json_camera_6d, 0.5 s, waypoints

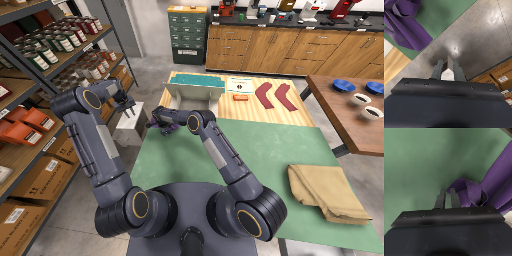R -181 45 902, -1 57 82, -41 -75 52, 13. L -396 -86 829, 0 57 82, -78 52 -36, 26. Base. Head 0 55. Camera 1589, 0 -57 -82
{"right": {"position": [-0.181, 0.045, 0.902], "rotation": [-0.912, 0.334, -0.239, -0.411, -0.749, 0.521], "gripper": 0.013}, "left": {"position": [-0.396, -0.086, 0.829], "rotation": [0.630, 0.634, -0.449, -0.777, 0.517, -0.359], "gripper": 0.026}, "base": [0.000, 0.000, 0.000], "head": [0.000, 0.960]}

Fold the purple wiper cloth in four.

{"right": {"position": [-0.185, 0.041, 0.912], "rotation": [-0.912, 0.335, -0.236, -0.410, -0.750, 0.519], "gripper": 0.023}, "left": {"position": [-0.396, -0.086, 0.829], "rotation": [0.630, 0.634, -0.449, -0.777, 0.517, -0.359], "gripper": 0.026}, "base": [0.000, 0.000, 0.000], "head": [0.000, 0.960]}
